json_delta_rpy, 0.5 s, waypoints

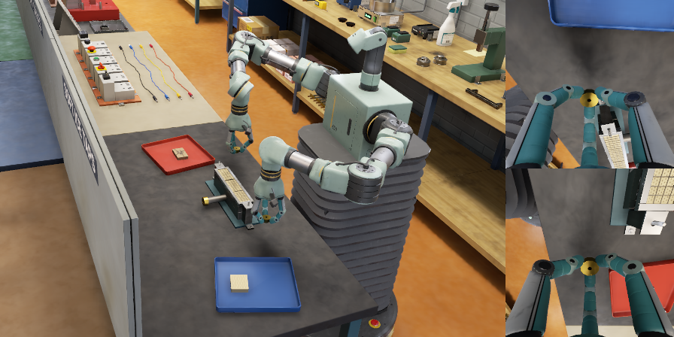R 417 -191 95, 0 0 -100, 89 -45 0, 21, tips 0 -18 145, 16 9 145, -16 10 145. L 472 239 92, 0 0 -100, 96 28 0, 20, tips 0 17 145, 16 -9 145, -16 -10 146. Base. Camera 1085 1528 1109, -34 -79 -51, -93 35 7

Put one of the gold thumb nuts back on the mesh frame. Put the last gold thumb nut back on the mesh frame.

{"right": {"position": {"x": 46.8, "y": 35.4, "z": 27.2}, "rotation": {"roll": 0.0, "pitch": 0.1, "yaw": 22.0}, "grip": 0.05, "thumb": {"thumb_x": 0.0, "thumb_y": 22.7, "thumb_z": -12.8}, "index": {"index_x": -28.9, "index_y": -16.9, "index_z": -20.9}, "middle": {"middle_x": 28.9, "middle_y": -17.9, "middle_z": -21.8}}, "left": {"position": {"x": 10.4, "y": -52.4, "z": 30.6}, "rotation": {"roll": -0.1, "pitch": -0.4, "yaw": 22.1}, "grip": 0.04, "thumb": {"thumb_x": 0.0, "thumb_y": -23.8, "thumb_z": -14.4}, "index": {"index_x": -29.4, "index_y": 16.6, "index_z": -21.5}, "middle": {"middle_x": 30.2, "middle_y": 18.0, "middle_z": -22.7}}, "base": {"forward": 0.4, "left": -0.1, "turn_left": 0.0}}
